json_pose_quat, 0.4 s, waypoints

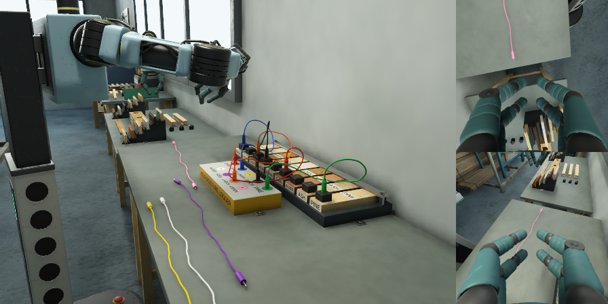R 466 -42 246, -9 79 -60, 99 11 0, 14, tips 19 -15 131, 19 15 131, -19 15 131, -19 -15 131. L 444 364 228, -4 -8 -100, -91 42 0, 14, tips 19 15 131, 19 -15 131, -19 -15 131, -19 15 131. Base. Camera -209 -1222 419, 53 81 -27, 83 -55 -2
{"right": {"position": [0.466, -0.042, 0.246], "rotation": [0.332, -0.597, -0.667, -0.297], "gripper": 0.014, "thumb": [0.019, -0.015, 0.131], "index": [0.019, 0.015, 0.131], "middle": [-0.019, 0.015, 0.131], "ring": [-0.019, -0.015, 0.131]}, "left": {"position": [0.444, 0.364, 0.228], "rotation": [0.037, 0.537, -0.843, 0.024], "gripper": 0.014, "thumb": [0.019, 0.015, 0.131], "index": [0.019, -0.015, 0.131], "middle": [-0.019, -0.015, 0.131], "ring": [-0.019, 0.015, 0.131]}, "base": [0.000, 0.000, 0.000]}

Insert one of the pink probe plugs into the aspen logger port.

{"right": {"position": [0.449, -0.036, 0.210], "rotation": [0.320, -0.680, -0.474, -0.459], "thumb": [0.019, -0.015, 0.132]}, "left": {"gripper": 0.013, "thumb": [0.019, 0.015, 0.132]}, "base": [0.000, 0.001, 0.000]}
